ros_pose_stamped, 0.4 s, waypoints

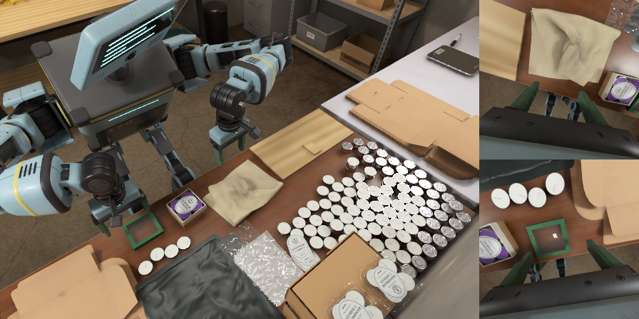R 477 -176 78, -1 -1 -100, 1 -100 1, 103. L 480 170 116, 0 0 -100, 11 -99 0, 76. Base. Camera 988 -159 789, -53 38 -76, 60 80 -2
right_pose: {position: {x: 0.4773, y: -0.1755, z: 0.0776}, orientation: {x: 1.000, y: 0.003, z: -0.003, w: 0.004}}
right_gripper: {position: 0.1030}
left_pose: {position: {x: 0.4797, y: 0.1704, z: 0.1160}, orientation: {x: 0.998, y: 0.057, z: -0.002, w: 0.002}}
left_gripper: {position: 0.0762}
base: {forward: 0.0000, left: 0.0000, turn_left: 0.000}

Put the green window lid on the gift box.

right_pose: {position: {x: 0.4800, y: -0.1529, z: 0.0443}, orientation: {x: 1.000, y: 0.004, z: -0.001, w: 0.003}}
left_pose: {position: {x: 0.4657, y: 0.2688, z: 0.1210}, orientation: {x: 0.999, y: 0.054, z: -0.002, w: 0.002}}
base: {forward: -0.0003, left: -0.0001, turn_left: 0.000}
